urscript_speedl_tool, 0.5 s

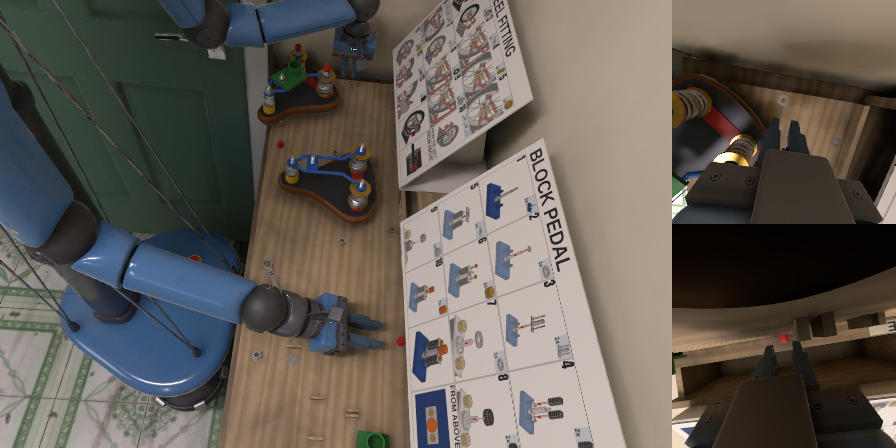R 159 823 268, 90 44 -3, 4 0 100, 25. L 118 781 932, 1 98 21, 100 0 -5, 15. Base. Camera 865, 9 85 52, 99 -11 0

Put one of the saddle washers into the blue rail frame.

speedl(in_tool([-0.017, -0.001, 0.085, 0.00, 0.00, 0.00]), a=5) # right
rq_move(188) # right
speedl(in_tool([0.000, 0.000, 0.000, 0.00, 0.00, 0.00]), a=5) # left
rq_move(214) # left
set_base([0.000, 0.000, 0.000])
